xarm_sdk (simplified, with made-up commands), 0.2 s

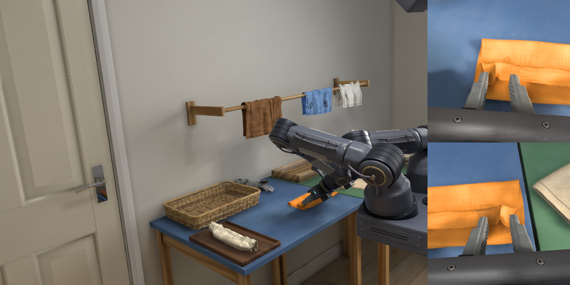R 468 -148 32, 74 0 -67, 0 -100 0, 28. L 468 28 32, 75 -1 -67, -1 -100 0, 28. Base. Camera -456 1273 631, 76 -62 -20, -64 -76 -9
right.set_servo_cartesian([468.3, -147.7, 32.4, 179.9, -48.0, -0.1])
right.set_gripper_position(220)
left.set_servo_cartesian([467.8, 27.9, 31.5, 179.7, -48.2, -0.1])
left.set_gripper_position(213)
base.move(0.0, 0.0, 0.0)

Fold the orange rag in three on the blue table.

right.set_servo_cartesian([469.7, -147.8, 31.6, 180.0, -47.9, -0.2])
left.set_servo_cartesian([469.6, 28.1, 31.1, 179.8, -48.1, -0.1])
base.move(0.0, 0.1, 0.0)
